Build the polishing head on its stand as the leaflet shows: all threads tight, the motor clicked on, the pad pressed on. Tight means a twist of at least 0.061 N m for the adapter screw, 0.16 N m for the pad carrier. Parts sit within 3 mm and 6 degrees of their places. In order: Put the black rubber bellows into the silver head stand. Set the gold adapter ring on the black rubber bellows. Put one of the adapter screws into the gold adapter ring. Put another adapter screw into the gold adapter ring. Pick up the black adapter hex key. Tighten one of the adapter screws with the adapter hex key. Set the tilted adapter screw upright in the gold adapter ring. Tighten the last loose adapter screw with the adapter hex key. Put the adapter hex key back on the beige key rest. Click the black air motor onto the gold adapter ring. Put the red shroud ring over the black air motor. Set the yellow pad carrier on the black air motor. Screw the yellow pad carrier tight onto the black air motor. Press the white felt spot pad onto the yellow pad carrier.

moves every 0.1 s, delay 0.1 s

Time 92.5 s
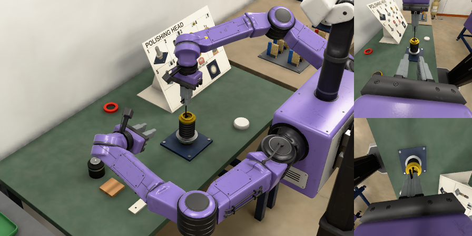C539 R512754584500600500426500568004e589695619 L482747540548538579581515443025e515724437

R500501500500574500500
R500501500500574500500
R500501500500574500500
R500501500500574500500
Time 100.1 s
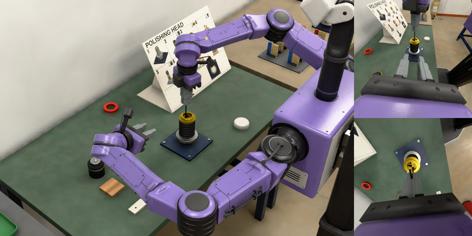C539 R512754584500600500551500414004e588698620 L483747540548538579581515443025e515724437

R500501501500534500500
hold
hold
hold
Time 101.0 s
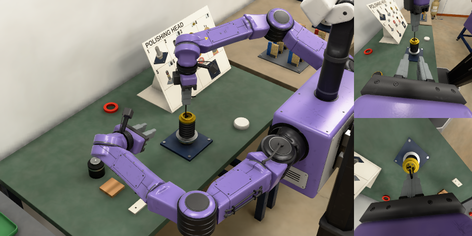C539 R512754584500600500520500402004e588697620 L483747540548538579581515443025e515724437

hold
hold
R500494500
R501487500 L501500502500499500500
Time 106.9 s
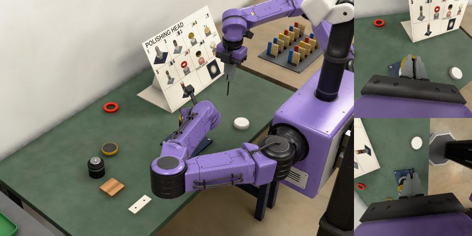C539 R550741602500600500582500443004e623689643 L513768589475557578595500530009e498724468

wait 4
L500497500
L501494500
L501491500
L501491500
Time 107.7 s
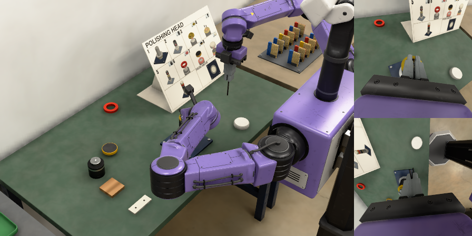C539 R550741602500600500582500443004e623689643 L513767589475557578595500530007e498724468

L500493500
hold
hold
hold
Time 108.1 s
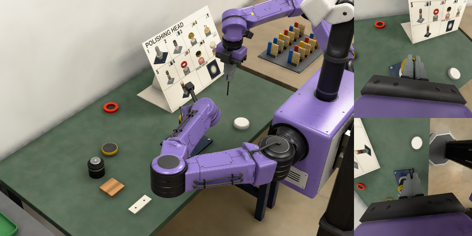C539 R550741602500600500582500443004e623689643 L513765589475557578595500530007e498723468

L500500500498500500500
R500500500 L500500500497500499500
L500500500494500498500
L500500501491500497500
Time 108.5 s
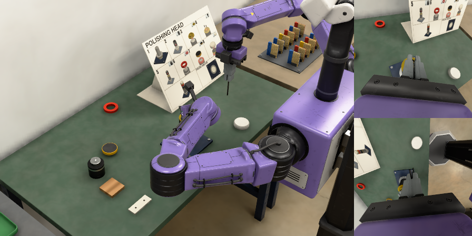C539 R550741602500600500582500443004e623689643 L513765589476560576595500530007e498722468

L500500501488500496500
L500500501485499495500e497488519
L500500501482499495500
L501500501480500494500
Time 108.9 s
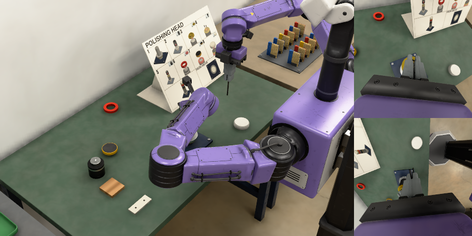C539 R550741602500600500582500443004e623689643 L513765589478570568595500531007e497719472

L500501501478500493500
L500501501477500492500
L500501501476500492500
L501502501476500492500
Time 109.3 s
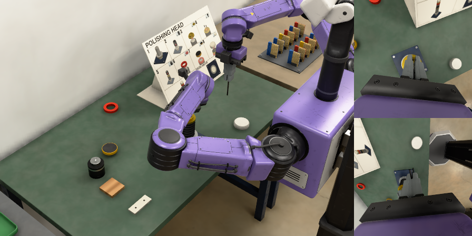C539 R550741602500600500582500443004e623689643 L512766590485587547595500531007e497713482

L501502501477500493500
L500503501478500493500
L500503501479500494500
L500503501481500494500
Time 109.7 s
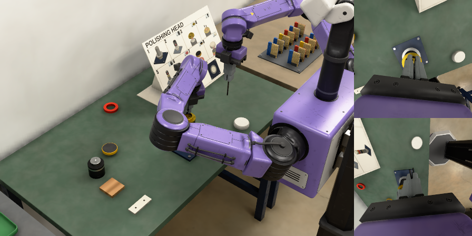C539 R550741602500600500582500443004e623689643 L512767590494598519595500531007e499706497

L500503501484500495500
L500502501487500496500
L500501501491500497500
hold
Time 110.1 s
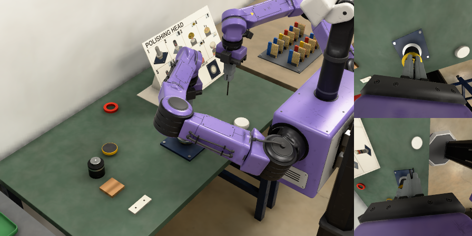C539 R550741602500600500582500443004e623689643 L512768590499600502595500531007e502704506

L500501500497500499500
hold
hold
hold
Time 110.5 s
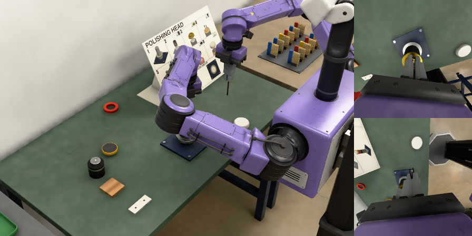C539 R550741602500600500582500443004e623689643 L512768590500600500595500531007e502704508

hold
L500500501
L500500502501501500500
hold
L500500502
L499500502
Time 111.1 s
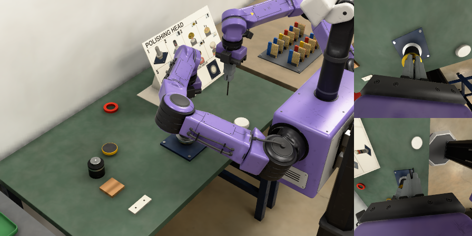C539 R550741602500600500582500443004e623689643 L512768591500600500595500530007e502704508

hold
hold
L500500501
L500499501
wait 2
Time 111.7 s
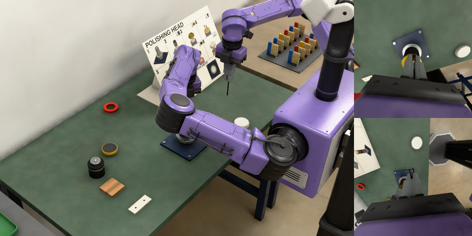C539 R550741602500600500582500443004e623689643 L512768592500600500595500530007e502704508

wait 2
L500500501
L499499501
L499499502
hold
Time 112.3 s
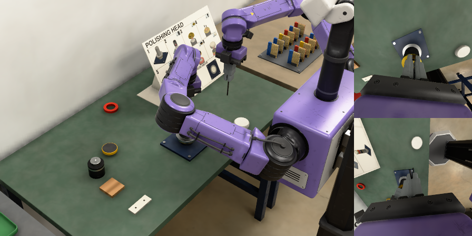C539 R550741602500600500582500443004e623689643 L512768592500600500595500530007e502704509

hold
L500500501
L500500502
hold
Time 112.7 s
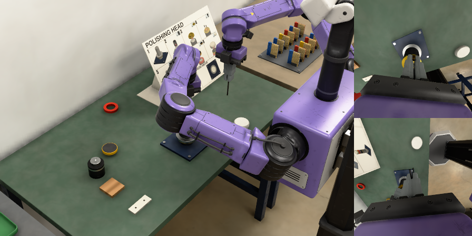C539 R550741602500600500582500443004e623689643 L512768592500600500595500530007e502704509

hold
hold
L500500500
L501500499
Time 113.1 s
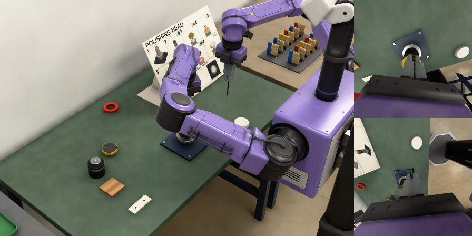C539 R550741602500600500582500443004e623689643 L512768593500600500595500530007e503704509

L502499498
L504499497
L505499497
L506500497
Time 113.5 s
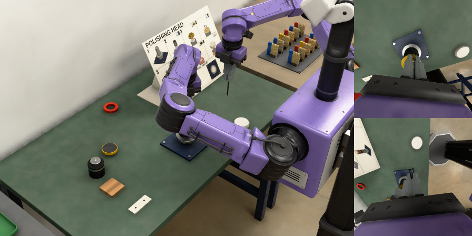C539 R550741602500600500582500443004e623689643 L512768592500600500595500530007e502704509

L505501497
L504501497
L503501498
hold
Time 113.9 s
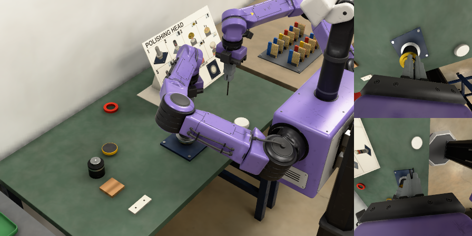C539 R550741602500600500582500443004e623689643 L514768591500600500595500530007e502704508

hold
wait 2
L500501500
hold
L500502500499499500500
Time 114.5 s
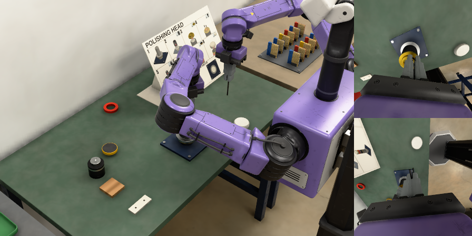C539 R550741602500600500582500443004e623689643 L515768591500600500595500530007e502704508

hold
L500502500
hold
L500501500
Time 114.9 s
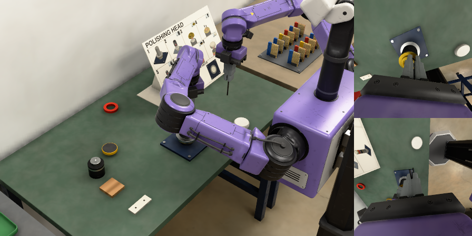C539 R550741602500600500582500443004e623689643 L515769591500600499595500531007e502704509

L500501499
hold
L500501500
L500501500
hold
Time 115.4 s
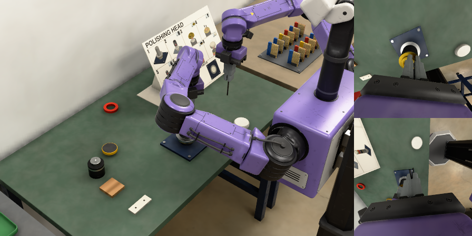C539 R550741602500600500582500443004e623689643 L514769591500600500595500531007e502705508

hold
hold
L500500500500500500515
hold
hold
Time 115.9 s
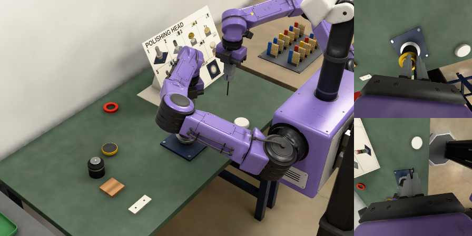C539 R550741602500600500582500443004e623689643 L515769591500600500595500531022e502705509

hold
L501499500
L501492500
L501485500500500500503
L500480500
L500482500
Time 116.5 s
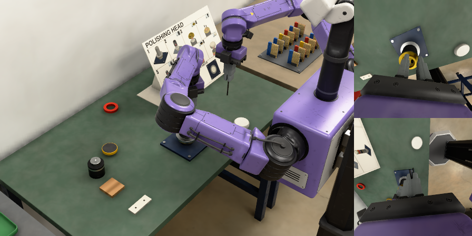C539 R550741602500600500582500443004e623689643 L515767591500600499595500531025e502704508

L500488500
hold
L500498500
hold
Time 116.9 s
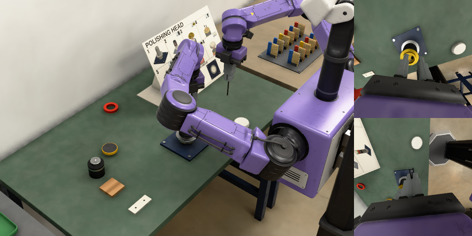C539 R550741602500600500582500443004e623689643 L515763591500600500595500531025e503701508

hold
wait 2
R499500500500492500500 L494498492506505500500
R498500499500482500500 L487496483513510500500
R497499498500469500500 L481493473520514499500
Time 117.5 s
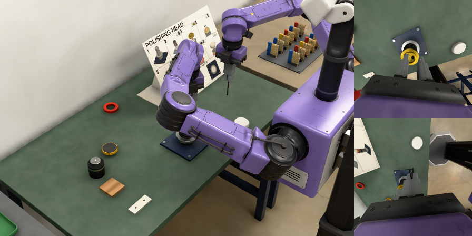C539 R550741603500600500586500450004e623689642 L513762589500600505597499526025e501702503

R495499496500458500500 L478492468523516499500
R494499496501447500500 L477490466524518499500
R494500497500438500500 L477490466525518499500
R494500498500433500500 L477490466525519499500
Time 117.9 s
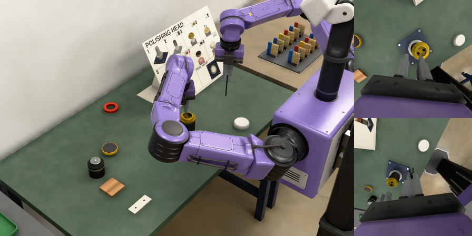C539 R548741601500600500600500494004e622688642 L506759579504596529599494508025e498707483

R493500498500431500500 L477490465525518499500
R489499495500431500500 L477489464525519499500
R484499493500431500500 L477489464525518498500
R481499492500431500500 L477488464525519499500
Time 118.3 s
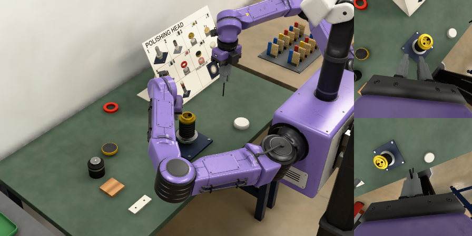C539 R545741600500600500573499568004e619687640 L499756567514583554599494484025e502716458

R480500492500430500500 L478488464525519499500
R479500492500430501500 L478488464525519499500
R479499492499430501500 L478487463525518499500
R477499491499430500500 L478487462525518499500
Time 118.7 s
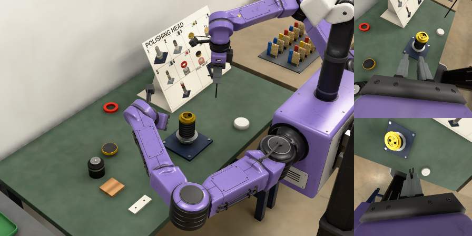C539 R538741598500600501500499600004e613686636 L491752555529565571592500462025e511722442

R475499491500430500500 L479487463525518499500
R473500490500430500500 L482489467522516499500
R473499489500430500500 L485491474518513499500
R474499489500430500500 L491494484511508500500
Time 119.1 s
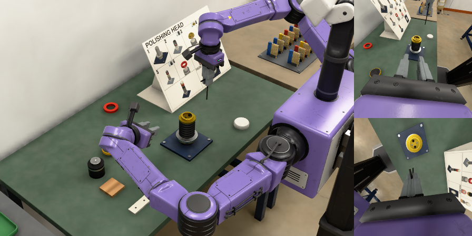C539 R529741594501600500427500568004e606686631 L484748543544543579584512447025e516724437

R476499490500430501500
R479499492499430501500
R483499493499431500500
R486499495500431500500
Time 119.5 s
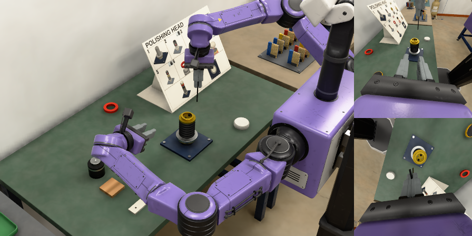C539 R521740591500600500402500483004e598687624 L483747540548538579581516443025e516725437

R487500495500433500500
R489500495500440500500
R490500496500449500500
R493500497500462500500
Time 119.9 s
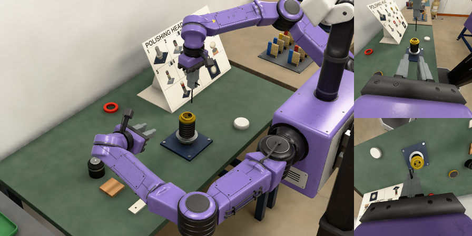C539 R517740589501600500438500422004e594688620 L483747540548538579581516443025e515725437

R495499499500473501500
R498500499500485500500
R499499500
R500500500500498500500
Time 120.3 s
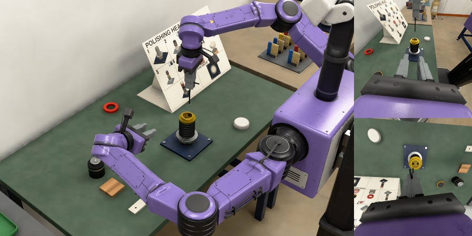C539 R515740588500600500458500409004e593688619 L483747540548538579581516443025e515725437

hold
hold
hold
R500507500
R500515500
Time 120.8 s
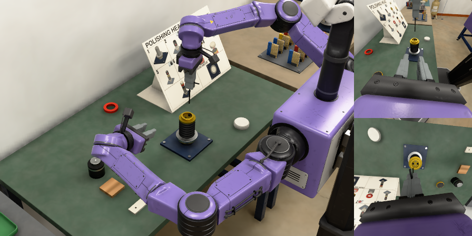C539 R515741588500600500459500409004e593688619 L483747540548538579581516443025e515725437

R500523500
R501526500
R501523500
R501519499
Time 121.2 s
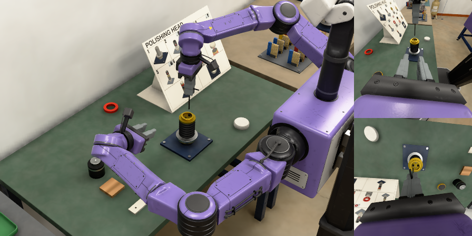C539 R515748588500600500459500409004e593691621 L483747540548538579581516443025e515725437

R501513499
R500509500
R500506500
hold
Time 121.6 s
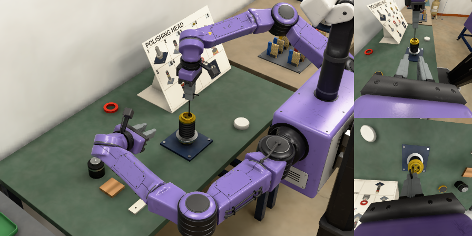C539 R515752588500600500459500409004e592693622 L483747540548538579581516443025e515725437

R500503500
hold
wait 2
R500502500500502500500
R500502500500513500500
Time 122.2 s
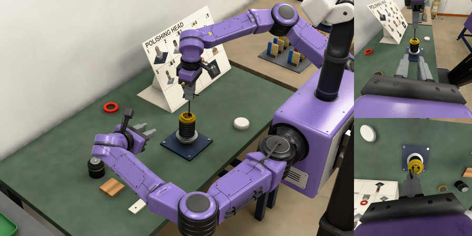C539 R515752588500600500459500409004e592694622 L483747540548538579581516443025e515725437

R500502500500526500500
R500502500500536500500
R500502500500541500500
R500502500500542500500
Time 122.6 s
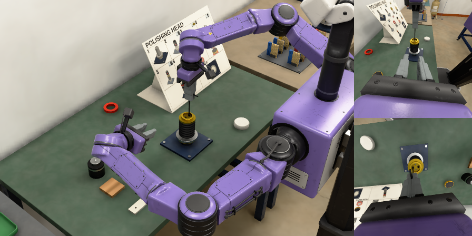C539 R515752588500600500439500421004e592694622 L483747540548538579581516443025e515725437

R500502501500542500500
R500502501500542500500
R500502501500541500500
R500502500500536500500
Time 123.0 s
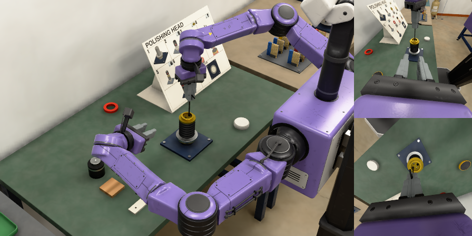C539 R515752588500600500409500459004e592694622 L483747540548538579581516443025e515725437

R500503500500529500500
R500503500500518500500
hold
R500503500500503500500
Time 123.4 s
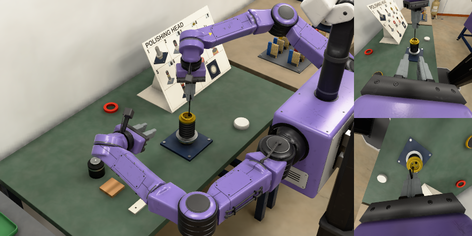C539 R515752588500600500400500495004e592694622 L483746540548538579581516443025e515724437

hold
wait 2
R500501501
R500499501499503500500
R500498501500519500500
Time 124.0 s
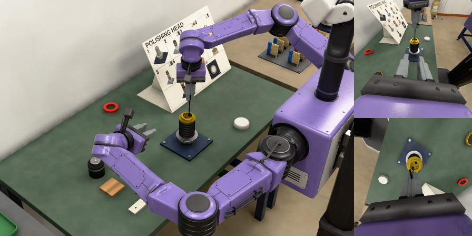C539 R516752588500600501400500497004e592694622 L483746540548538579581516443025e515725437

R500498500500535500500
R500500500500533500500
R500503500500520500500
R500504500
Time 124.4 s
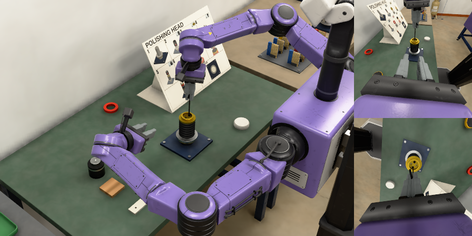C539 R515752588500600500403500525004e592694623 L483747540548538579581516443025e515725437

hold
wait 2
R500501500
R500499500500502500500
R500498500500519500500
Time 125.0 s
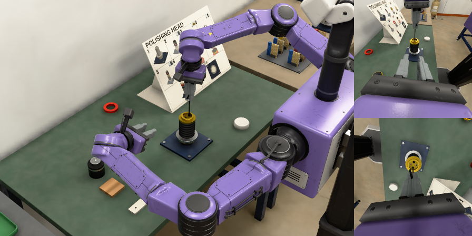C539 R515752588500600500405500532004e592694623 L483747540548538579581516443025e515725437

R500498500500534500500
R500500501500533500500
R500503500
R500504500
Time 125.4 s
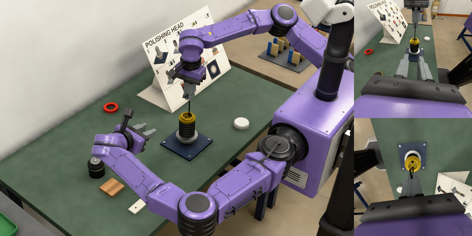C539 R515752588500600500418500557004e592694623 L483747540548538579581516443025e515725437

R500503500
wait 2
R500501500
R500498500
hold
